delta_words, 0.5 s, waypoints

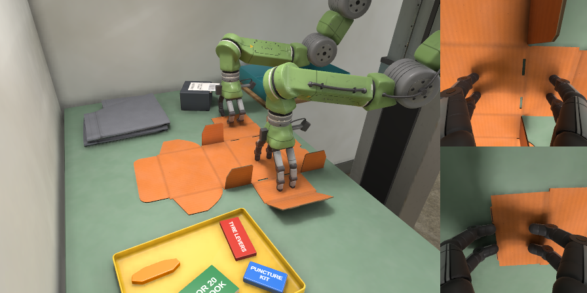R 37 540 1016, 2 100 -7, 31 -7 -95, 49, tips 18 -34 131, 18 31 131, -18 31 131, -18 -33 131. L 146 525 699, 0 100 0, 32 0 -95, 120, tips 18 68 147, 18 -67 147, -18 -68 146, -18 69 146. Base. Camera 540, 0 54 84, 100 0 0

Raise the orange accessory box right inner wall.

R right 2 up 22 near 9 tipright 1 close 15t500508499i500500500m500500500r500506500 L right 4 down 16 near 2 tipaway 0 open 1t501500500i500500501m500500500r500498500 B500500500
